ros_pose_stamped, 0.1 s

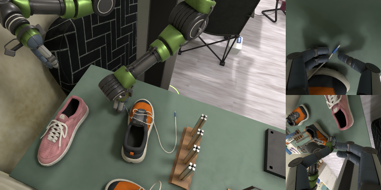R 424 -291 272, 11 49 -87, -49 -73 -48, 13, tips 0 -16 129, 12 14 131, -12 14 131. L 359 -81 1, -1 0 -100, -98 21 1, 20, tips 0 19 129, 12 -18 131, -12 -18 131. Base. Camera 810 71 790, -55 -8 -83, -22 98 4
right_pose: {position: {x: 0.4243, y: -0.2907, z: 0.2721}, orientation: {x: -0.930, y: 0.262, z: 0.013, w: 0.259}}
right_gripper: {position: 0.0129}
right_thumb: {thumb_x: 0.0000, thumb_y: -0.0157, thumb_z: 0.1291}
right_index: {index_x: 0.0115, index_y: 0.0143, index_z: 0.1305}
right_middle: {middle_x: -0.0115, middle_y: 0.0143, middle_z: 0.1306}
left_pose: {position: {x: 0.3587, y: -0.0814, z: 0.0007}, orientation: {x: 0.630, y: -0.777, z: -0.002, w: 0.002}}
left_gripper: {position: 0.0196}
left_thumb: {thumb_x: 0.0000, thumb_y: 0.0188, thumb_z: 0.1294}
left_index: {index_x: 0.0115, index_y: -0.0181, index_z: 0.1309}
left_middle: {middle_x: -0.0115, middle_y: -0.0179, middle_z: 0.1308}
base: {forward: 0.0000, left: 0.0000, turn_left: 0.000}

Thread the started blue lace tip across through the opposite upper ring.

right_pose: {position: {x: 0.4246, y: -0.2907, z: 0.2720}, orientation: {x: -0.930, y: 0.262, z: 0.014, w: 0.259}}
right_gripper: {position: 0.0131}
right_thumb: {thumb_x: 0.0000, thumb_y: -0.0161, thumb_z: 0.1294}
right_index: {index_x: 0.0115, index_y: 0.0145, index_z: 0.1307}
right_middle: {middle_x: -0.0115, middle_y: 0.0146, middle_z: 0.1308}
left_pose: {position: {x: 0.3587, y: -0.0811, z: 0.0000}, orientation: {x: 0.630, y: -0.777, z: -0.002, w: 0.002}}
left_gripper: {position: 0.0109}
left_thumb: {thumb_x: 0.0000, thumb_y: 0.0138, thumb_z: 0.1294}
left_index: {index_x: 0.0115, index_y: -0.0131, index_z: 0.1309}
left_middle: {middle_x: -0.0115, middle_y: -0.0128, middle_z: 0.1308}
base: {forward: -0.0001, left: 0.0002, turn_left: 0.000}
